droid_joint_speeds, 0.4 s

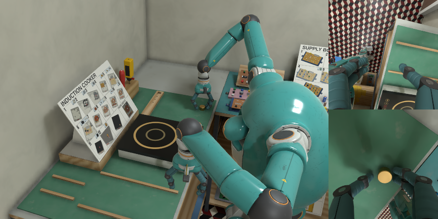R joints 21 121 -49 123 -74 43 -1, 255 -474 24, -2 7 -100, -96 -27 0, 42, tips 0 -30 145, 12 30 146, -12 29 147. L joints 81 92 -51 129 -72 92 53, 341 282 201, 0 -3 -100, 99 -10 0, 70, tips 0 44 146, 12 -43 147, -12 -43 147. Torso joints 470. Base. Camera 366 1004 976, 5 -83 -55, -100 -7 1

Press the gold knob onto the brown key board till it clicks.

[0.00, 0.00, 0.00, 0.00, 0.00, 0.00, 0.00, 0.73, 0.000, 0.010, -0.001, 0.000, -0.011, -0.001, 0.000, -0.012, 0.001, 0.00, 0.00, 0.00, 0.00, 0.00, 0.00, 0.00, 0.44, 0.000, 0.000, 0.000, 0.000, 0.000, 0.000, 0.000, 0.000, 0.000, 0.000, 0.000, 0.000, 0.000]
